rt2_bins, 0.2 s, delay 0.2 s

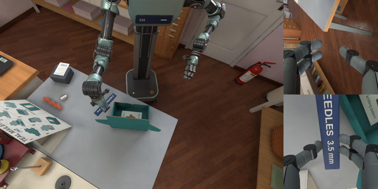R 576 -351 135, 2 -1 -100, 65 76 1, 27, tips 0 -22 145, 12 21 146, -12 22 146. L 396 239 166, 72 -34 -60, -64 0 -77, 30, tips 0 24 146, 12 -23 147, -12 -23 147. Base. Camera 878 -177 914, -43 10 -90, 9 99 7

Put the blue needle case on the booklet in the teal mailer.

0 135 158 128 130 124 77 231 128 128 128 128 128 128 128 128 128 128 128 128 128 128 128 194 128 128 128 128 128 128 128 128 128 128 128 128
